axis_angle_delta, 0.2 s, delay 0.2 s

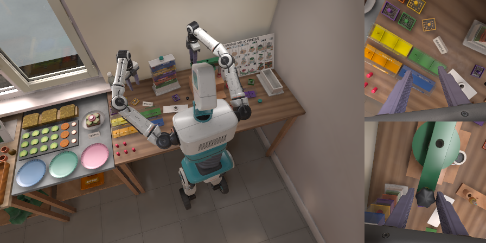R 580 -157 328, 0 0 -100, -100 -2 0, 45. L 538 293 308, 0 0 -100, 56 -83 0, 53. Base. Camera -533 294 1391, 52 -15 -84, -36 -93 -5

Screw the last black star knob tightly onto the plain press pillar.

right position: 0.0 0.1 0.0; rotation: 0.00 0.00 1.00 48.7
left position: 0.0 0.0 0.0
base: 0.0 0.0 0.0
